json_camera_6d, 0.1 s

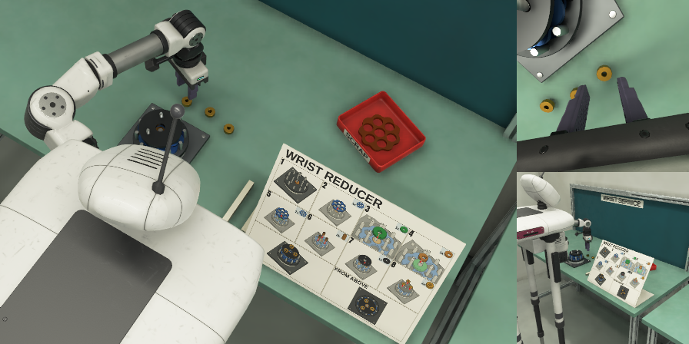R -172 -202 2052, -7 48 87, -58 -73 35, 37. Base. Camera 1791, 7 -47 -88
{"arm": {"position": [-0.172, -0.202, 2.052], "rotation": [-0.809, 0.482, -0.335, -0.583, -0.731, 0.355], "gripper": 0.037}, "base": [0.000, 0.000, 0.000]}

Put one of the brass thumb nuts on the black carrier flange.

{"arm": {"position": [-0.172, -0.193, 2.073], "rotation": [-0.722, 0.582, -0.374, -0.688, -0.659, 0.304], "gripper": 0.037}, "base": [0.000, 0.000, 0.000]}
